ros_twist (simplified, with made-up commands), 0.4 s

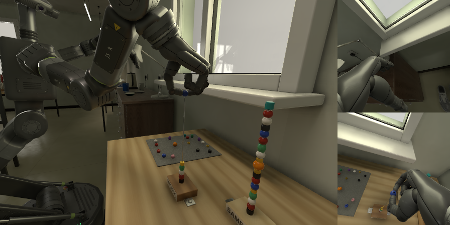R 272 -768 262, 18 25 -95, 81 -59 0, 4, tips 18 33 106, 18 58 108, 7 45 66, -10 42 59, -22 40 53. L 496 -86 362, 0 0 -100, -100 0 0, 96, tips 15 12 123, 21 -106 124, 4 -106 125, -13 -107 122, -28 -104 102. Camera -2 -1010 315, 65 72 -25, 74 -67 2

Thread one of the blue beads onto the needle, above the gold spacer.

right_twist: {linear: {x: 0.000, y: 0.000, z: -0.004}, angular: {x: 0.00, y: 0.00, z: 0.00}}
right_gripper: {position: 0.000}
right_thumb: {thumb_x: 0.000, thumb_y: 0.000, thumb_z: 0.000}
right_index: {index_x: 0.000, index_y: 0.000, index_z: 0.000}
right_middle: {middle_x: 0.000, middle_y: 0.000, middle_z: 0.000}
right_ring: {ring_x: 0.000, ring_y: 0.000, ring_z: 0.000}
right_little: {little_x: 0.000, little_y: 0.000, little_z: 0.000}
left_twist: {linear: {x: 0.000, y: 0.000, z: 0.000}, angular: {x: 0.00, y: 0.00, z: 0.00}}
left_gripper: {position: 0.096}
left_thumb: {thumb_x: 0.000, thumb_y: 0.000, thumb_z: 0.000}
left_index: {index_x: 0.000, index_y: 0.000, index_z: 0.000}
left_middle: {middle_x: 0.000, middle_y: 0.000, middle_z: 0.000}
left_ring: {ring_x: 0.000, ring_y: 0.000, ring_z: 0.000}
left_little: {little_x: 0.000, little_y: 0.000, little_z: 0.000}
